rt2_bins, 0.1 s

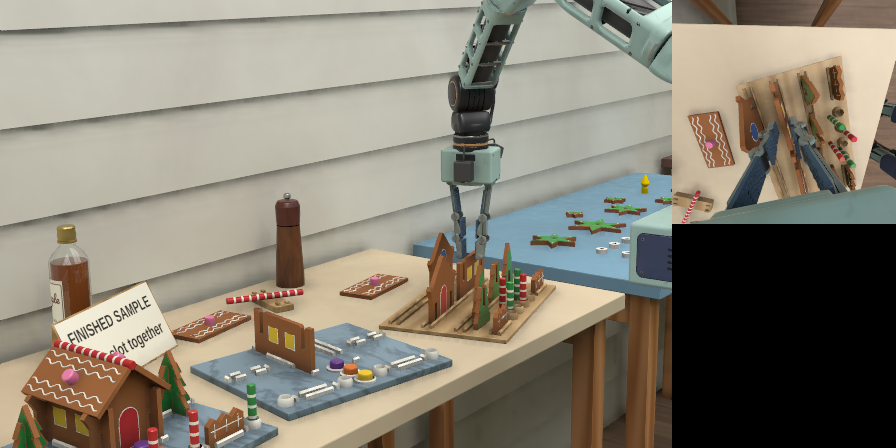R 557 -204 90, 0 0 -100, -97 -24 0, 22. Base. Camera -417 1389 549, 61 -76 -22, -78 -62 -3

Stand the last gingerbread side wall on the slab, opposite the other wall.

0 129 128 126 128 128 128 215 128 128 128
